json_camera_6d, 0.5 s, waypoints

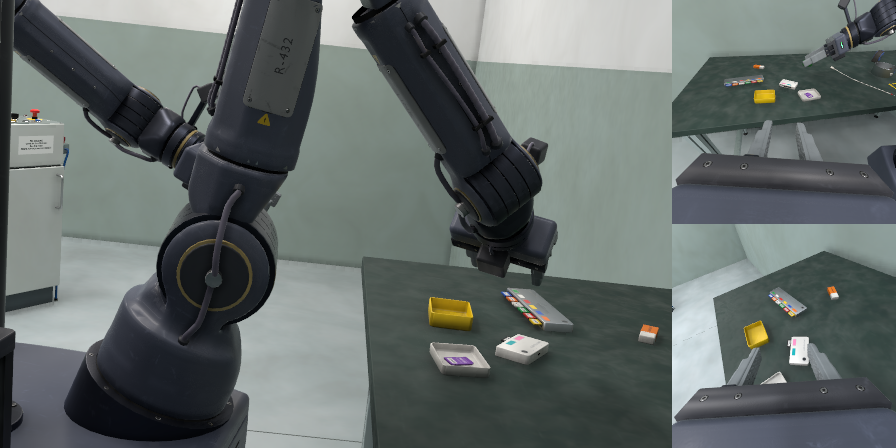R 211 51 1037, 23 42 88, 89 28 -36, 66. L -97 -33 1170, 85 53 -7, -22 23 -95, 33. Camera 365, 11 -97 -20
{"right": {"position": [0.211, 0.051, 1.037], "rotation": [0.395, -0.865, 0.308, 0.890, 0.277, -0.362], "gripper": 0.066}, "left": {"position": [-0.097, -0.033, 1.170], "rotation": [0.484, -0.817, -0.314, -0.224, 0.231, -0.947], "gripper": 0.033}}

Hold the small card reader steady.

{"right": {"position": [0.232, 0.127, 1.077], "rotation": [0.506, -0.684, 0.525, 0.825, 0.205, -0.527], "gripper": 0.066}, "left": {"position": [0.079, 0.033, 1.156], "rotation": [0.630, -0.676, -0.383, -0.380, 0.162, -0.911], "gripper": 0.034}}
